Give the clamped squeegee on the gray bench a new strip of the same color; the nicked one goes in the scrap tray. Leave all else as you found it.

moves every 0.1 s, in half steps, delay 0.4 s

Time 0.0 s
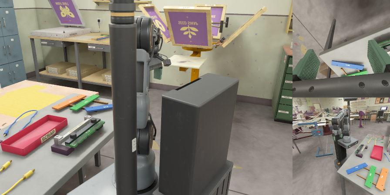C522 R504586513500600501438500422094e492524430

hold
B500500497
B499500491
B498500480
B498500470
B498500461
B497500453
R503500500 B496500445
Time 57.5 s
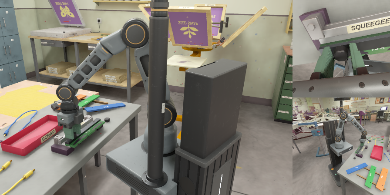C522 R424632470500600500551500586033e490528471

R500500500500620500500
R501500502500620500500
R500500500500620500500
R500500500501618502500
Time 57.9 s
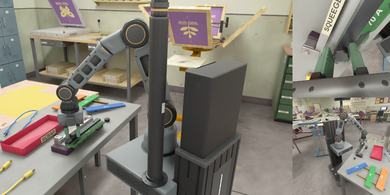C522 R424632470500600501599500515033e490528471

R500498500501618502500
R500498500500620500500
R500500500500618500500
R500502500500620500500
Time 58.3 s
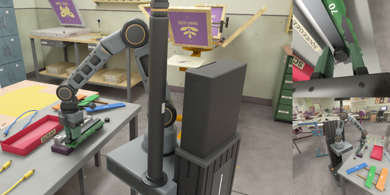C522 R424632470500600500573500432033e490528471

R502500499500620500500
R500500500500620500500
R500500500501618502500
R500500500501618502500
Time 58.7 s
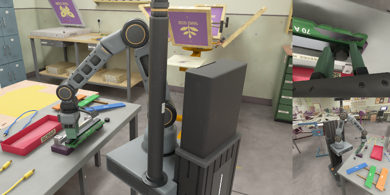C522 R424631470500600500493500400033e490528471

R500498500500620500500
R500500500500620500500
R501500502500620500500
R500500500501618502500
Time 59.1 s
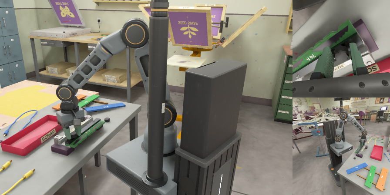C522 R424632470500600500418500443033e490528471

R500500500501620502500
R500500500500620500500
R500500500500616500500
R500500500500578500500
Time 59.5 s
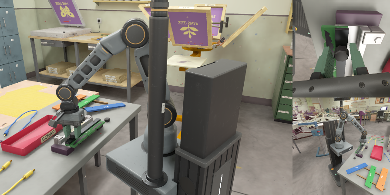C522 R425632470500600500404500529033e490528471

R500500500500532500500
hold
hold
R500500500500498500493
